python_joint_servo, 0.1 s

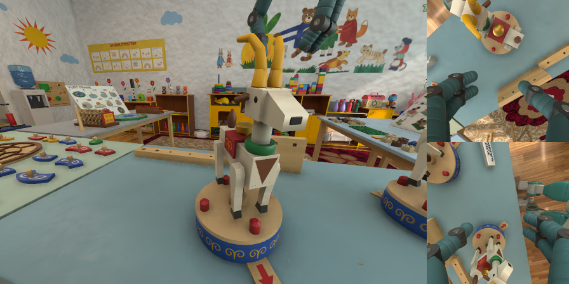R joints 133 67 -81 128 117 -85 -92, 349 -109 272, 1 0 -100, -100 1 -1, 71, tips 0 -44 146, 12 43 147, -12 44 147. L joints 145 52 -100 97 -57 81 130, 467 54 302, 1 0 -100, 46 89 1, 56, tips 0 38 145, 12 -36 147, -12 -36 146. Torso joints 413. Base. Head 25 19. Camera 184 39 239, 86 40 -33, 42 -91 0
right.servo_j([2.319, 1.177, -1.414, 2.237, 2.039, -1.483, -1.598])
right.gripper.move(0.071)
right.move_thumb(0.000, -0.044, 0.146)
right.move_index(0.012, 0.043, 0.147)
right.move_middle(-0.012, 0.044, 0.147)
left.servo_j([2.528, 0.913, -1.741, 1.694, -0.994, 1.419, 2.271])
left.gripper.move(0.056)
left.move_thumb(0.000, 0.038, 0.145)
left.move_index(0.012, -0.036, 0.147)
left.move_middle(-0.012, -0.036, 0.146)
torso.move(0.413)
base.move(0.000, 0.000, 0.000)
head.move(0.436, 0.336)

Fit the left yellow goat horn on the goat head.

right.move_thumb(0.000, -0.045, 0.146)
right.move_index(0.012, 0.044, 0.147)
left.servo_j([2.457, 0.851, -1.750, 1.544, -1.021, 1.422, 2.179])
left.gripper.move(0.060)
left.move_thumb(0.000, 0.039, 0.145)
left.move_index(0.012, -0.038, 0.146)
left.move_middle(-0.012, -0.037, 0.146)
